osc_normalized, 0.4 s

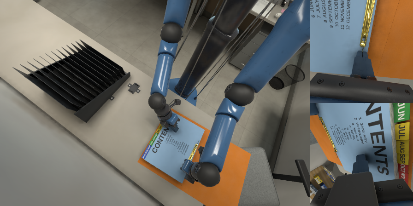R 461 196 45, -11 64 -76, 10 -75 -65, 0. L 571 362 44, 0 0 -100, -18 98 0, 1. Base. Camera 699 162 760, -34 -19 -92, -69 71 11

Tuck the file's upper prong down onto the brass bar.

[0.000, 0.000, 0.000, 0.000, 0.000, 0.000, 1.00, 0.004, -0.020, 0.015, 0.002, 0.005, -0.126, 0.99, 0.000, 0.000, 0.000]
